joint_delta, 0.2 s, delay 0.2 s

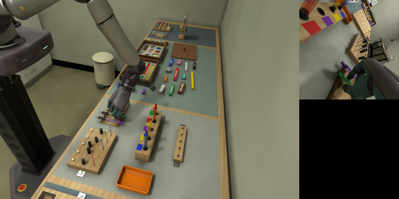R joints -10 72 10 80 136 -68 -50, 486 31 25, -34 0 -94, 0 -100 0, 0, tips 15 36 124, 16 57 125, 6 44 68, -10 40 60, -21 39 54. Torso joints 824. Base. Camera 752 -544 649, -16 75 -64, 97 25 5

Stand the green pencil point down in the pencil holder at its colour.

R502480501520498507506501t500505499i501495499m500500498r500502499l500501498 B500500500
